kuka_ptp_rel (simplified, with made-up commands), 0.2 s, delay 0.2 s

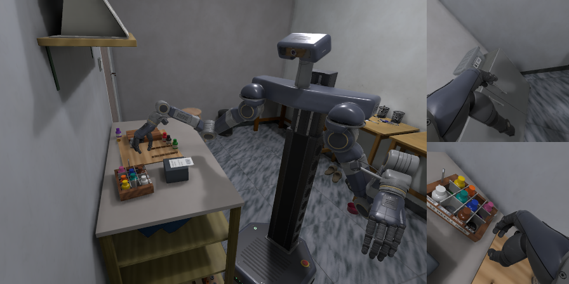R joints 73 57 -42 77 48 -81 -13, 493 -554 115, 2 -1 -100, 98 -19 2, 32, tips 15 23 124, 24 71 126, 7 71 125, -10 40 66, -21 39 59. L joints 99 37 -42 129 56 -99 -5, 341 419 172, 20 4 -98, -96 -17 -20, 96, tips 15 12 123, 21 -106 124, 4 -106 125, -13 -107 122, -28 -104 102. Torso joints 519. Base. Camera 975 439 680, -63 -64 -44, -72 69 3

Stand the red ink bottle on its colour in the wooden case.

R: PTP_REL {A1 4.70, A2 0.93, A3 2.41, A4 -3.78, A5 3.57, A6 -2.19, A7 -9.24}
